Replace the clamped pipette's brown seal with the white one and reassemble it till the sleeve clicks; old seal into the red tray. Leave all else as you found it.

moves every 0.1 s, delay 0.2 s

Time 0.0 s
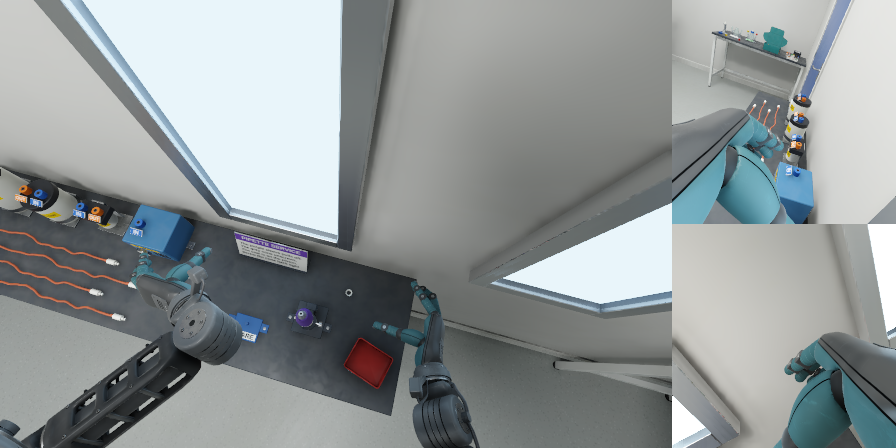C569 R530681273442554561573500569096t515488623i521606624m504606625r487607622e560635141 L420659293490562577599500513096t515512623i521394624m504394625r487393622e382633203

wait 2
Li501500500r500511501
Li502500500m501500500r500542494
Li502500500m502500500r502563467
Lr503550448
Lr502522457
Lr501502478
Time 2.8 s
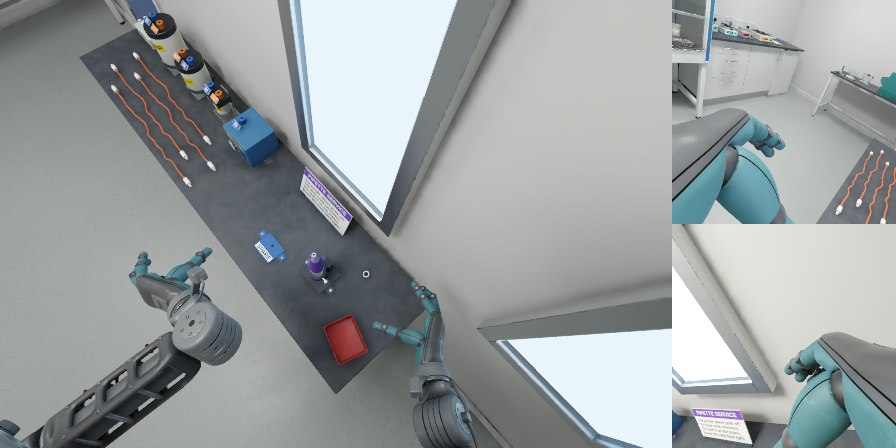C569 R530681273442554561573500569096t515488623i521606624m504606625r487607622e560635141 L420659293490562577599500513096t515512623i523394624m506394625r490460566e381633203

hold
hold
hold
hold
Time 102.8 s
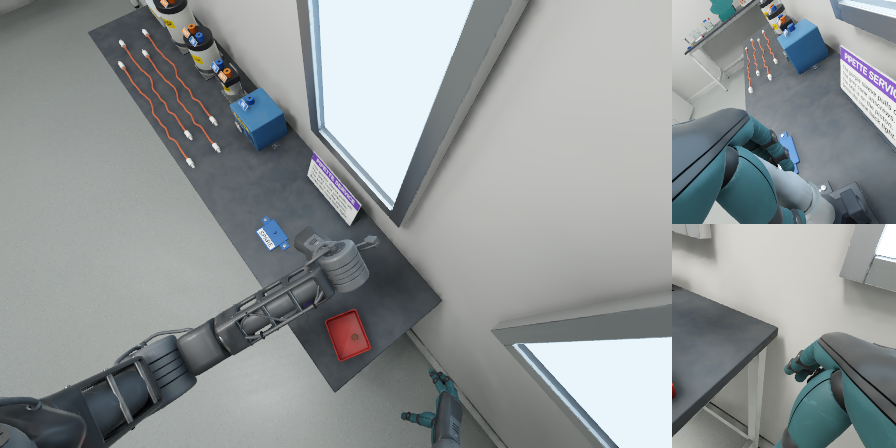C569 R547720228468591528565500576096t515488623i521606624m504606625r487607622e559620127 L485699307500600500570500428036t515482624i523431625m506431625r490460566e425650242

Li500505500m500505500
Li500506500m500505500
Lt501496499i500502499m500501499
L502501499t501490499i499503498m500503498r500500498
Lt501486498i499505498m499505497r500500497
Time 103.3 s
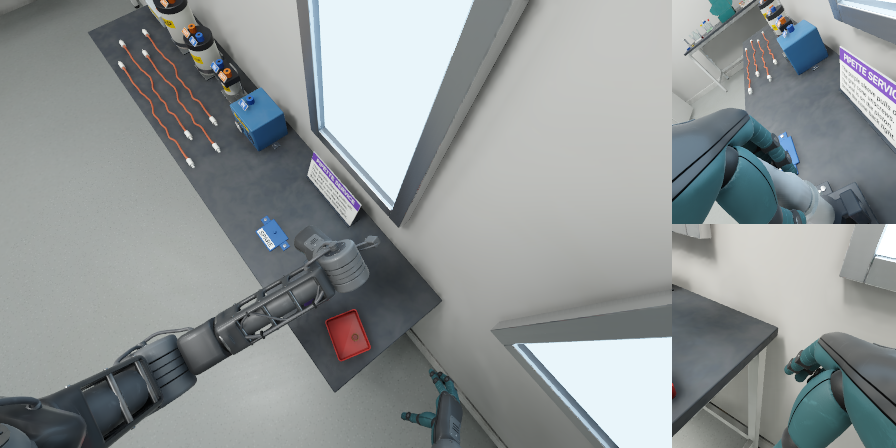C569 R547720228468591528565500576096t515488623i521606624m504606625r487607622e559620127 L485699308500600500569500428030t515482624i524437626m507437626r490460566e425650242

Lt501486498i499507498m499507497r500500497
Lt501486497i499509498m500508497r500500497
Lr500500497
Lm500508497r500500497
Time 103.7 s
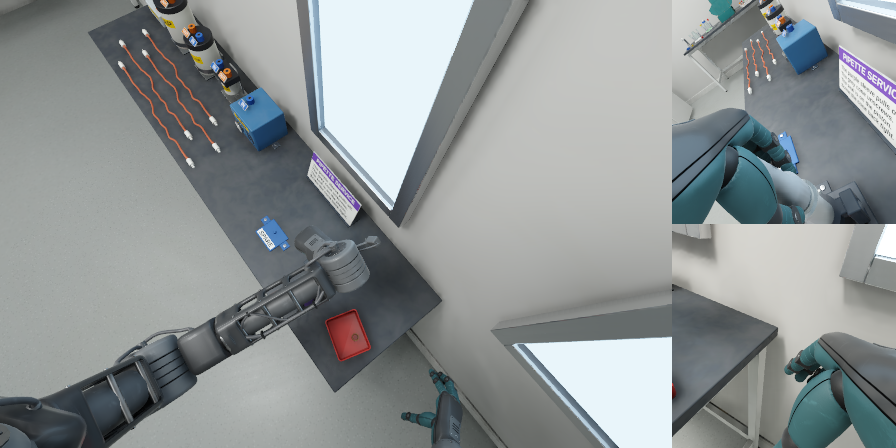C569 R547720228468591528565500576096t515488623i521606624m504606625r487607622e559620127 L485699308500600500569500428027t515478624i524436625m506437625r490460563e425650242

Lr500500497
L501500500501502500500
L501500501501520500500r500499497
L501500501501544500500
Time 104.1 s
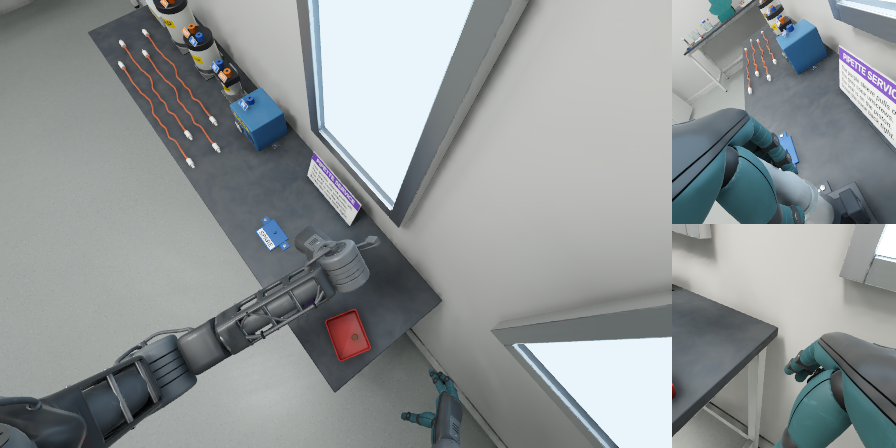C569 R547720228468591528565500576096t515488623i521606624m504606625r487607622e559620127 L485699308500600500569500428026t515478624i524437625m506437625r490460559e425650242

L501500501501558501500e436482516
L501499500502561501500r500499499
L501499500502561500500
L501500499501561500500e449461533
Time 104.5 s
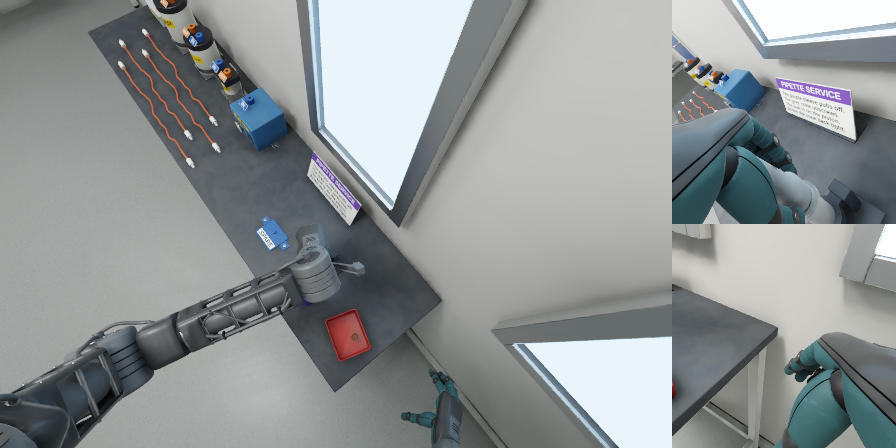C569 R547721228468591528565500576096t515488623i521606624m504606625r487607622e559620127 L485700308499600500512500401026t515479624i524437625m506438625r490459557e408647246

L501500498501557500500
L500500498501552499500
L500500498500548499500
L499500498500542500500
